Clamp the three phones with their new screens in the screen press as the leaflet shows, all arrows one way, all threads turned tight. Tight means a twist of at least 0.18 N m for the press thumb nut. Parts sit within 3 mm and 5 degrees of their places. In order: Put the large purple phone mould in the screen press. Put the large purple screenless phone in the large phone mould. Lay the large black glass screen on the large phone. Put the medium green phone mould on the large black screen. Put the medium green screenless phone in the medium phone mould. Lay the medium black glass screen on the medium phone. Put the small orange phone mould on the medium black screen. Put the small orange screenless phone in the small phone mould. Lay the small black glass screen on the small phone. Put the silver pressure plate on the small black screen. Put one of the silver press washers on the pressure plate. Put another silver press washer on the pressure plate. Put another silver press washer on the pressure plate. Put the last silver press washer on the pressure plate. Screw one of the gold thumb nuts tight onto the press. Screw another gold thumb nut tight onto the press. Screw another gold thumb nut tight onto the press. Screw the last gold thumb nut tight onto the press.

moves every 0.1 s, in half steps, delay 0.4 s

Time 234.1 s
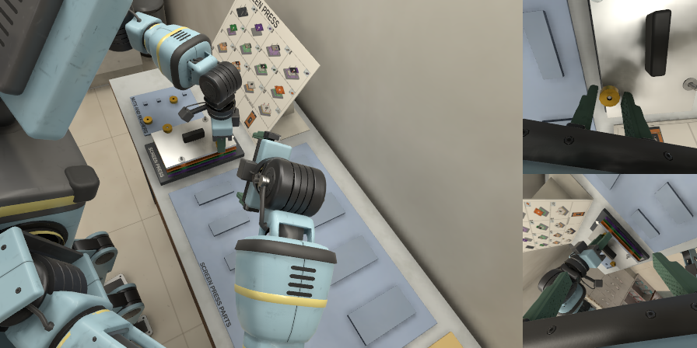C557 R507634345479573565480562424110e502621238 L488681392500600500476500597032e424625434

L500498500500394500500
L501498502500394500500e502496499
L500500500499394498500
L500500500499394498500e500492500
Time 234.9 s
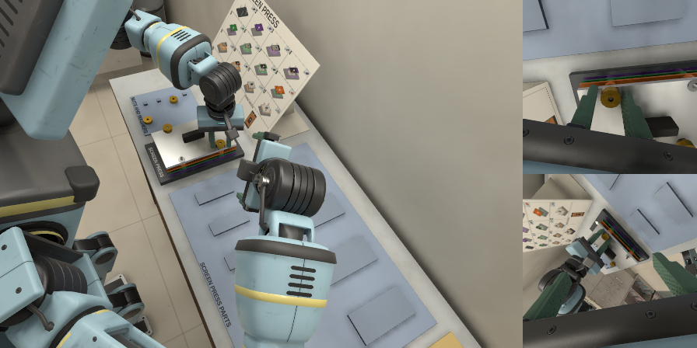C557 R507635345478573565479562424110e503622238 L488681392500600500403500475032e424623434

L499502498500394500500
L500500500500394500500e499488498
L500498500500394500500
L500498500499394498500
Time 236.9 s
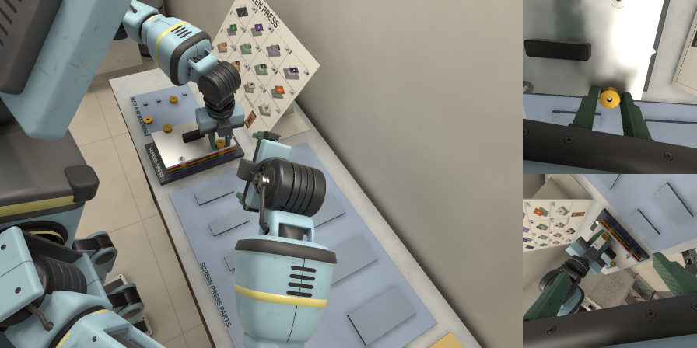C557 R507635345478573565480562424110e502621238 L488681392500600500594500534026e423616433

L500500500500508500500
L500500500500544500500e502498499
L500500500500584500500
L500500500500604500500
L500500500502606499500e500510503
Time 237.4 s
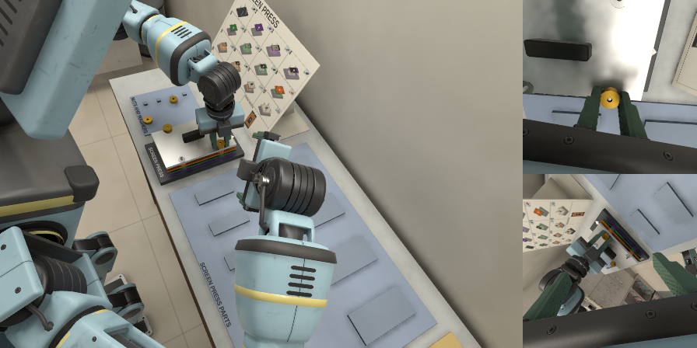C557 R507635345478573565480562424110e502621238 L488681392500600500594500533023e423616433

L500500500502606499500
L500498500502606499500
L500498500500606500500e500504500
L500498500500606500500
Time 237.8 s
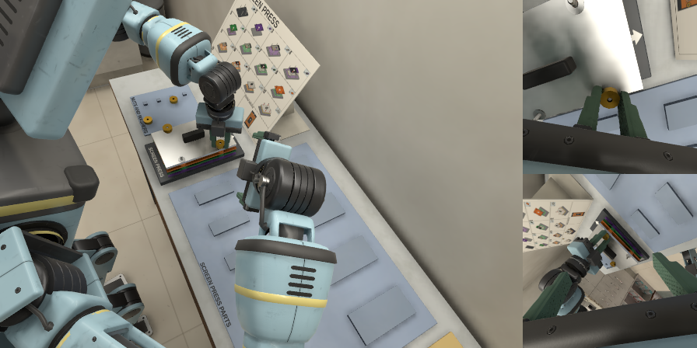C557 R507635345478573565480562424110e502621238 L488681392500600500599500483023e423617433

L500498500502608499500
L500498500502606499500
L498498501501606502500e498500501
L498498501501606502500
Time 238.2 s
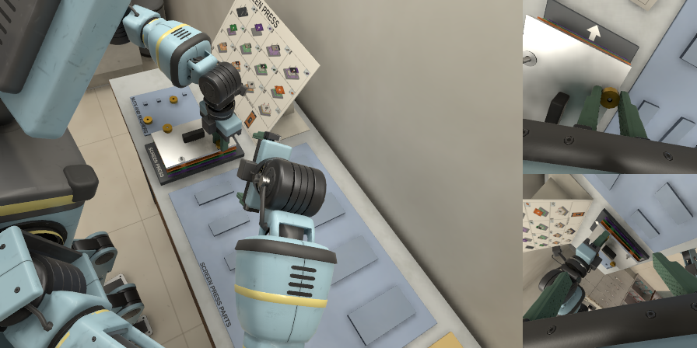C557 R507634345479573565480562424110e502620238 L488681392500600500549500413023e423619433

L498498501503608500500
L500498503502608499500e498502501
L500498503502606499500
L500498503502606499500
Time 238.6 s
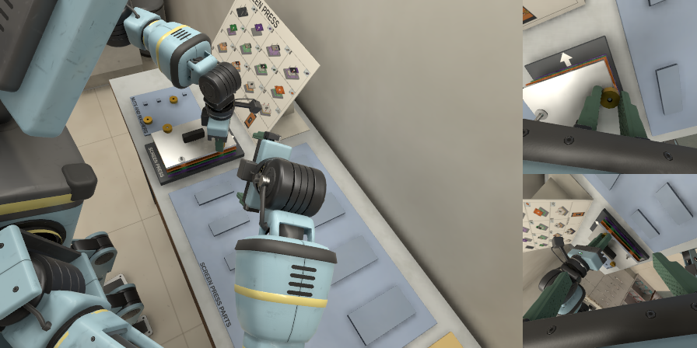C557 R507635344478573565479562424110e502621238 L488681392500600500473500404023e424621434

L500498503502606499500
L500498503502606499500e501502502
L500498503502606499500
L500498503502606499500e498498501
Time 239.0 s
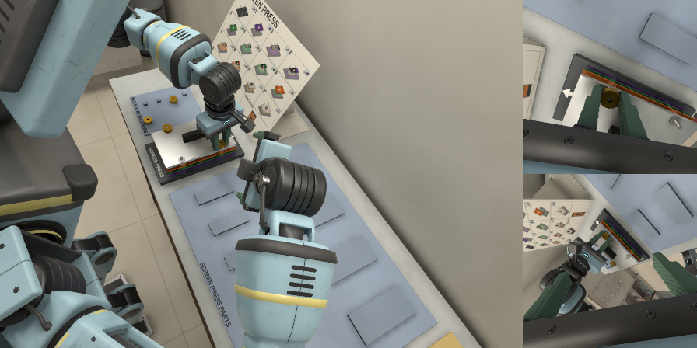C557 R507635344479573565480562424110e502620238 L488681392500600500413500452023e424623434

L500498503502606499500
L501498502502606499500
L501498502502598499500
L501498502502586499500e500498500
